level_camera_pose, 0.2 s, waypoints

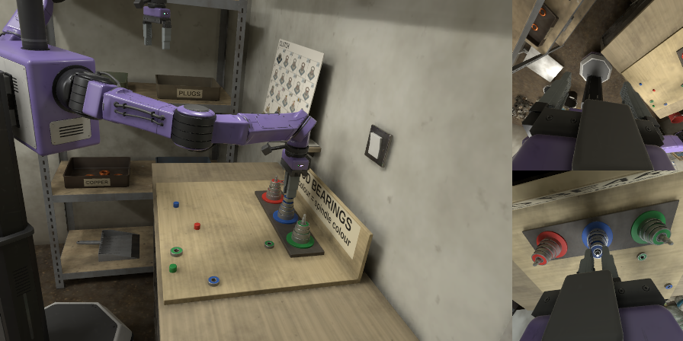R 156 503 1012, 0 100 0, 27 0 -96, 18. L -348 165 1439, 0 100 0, 78 0 -63, 94. Base. Camera 1481, 4 40 91, 99 -11 0
R539626503500600500527500404018 L413541610500600500578500437094 B500500500

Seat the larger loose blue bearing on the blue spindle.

R539625503501600500527500404018
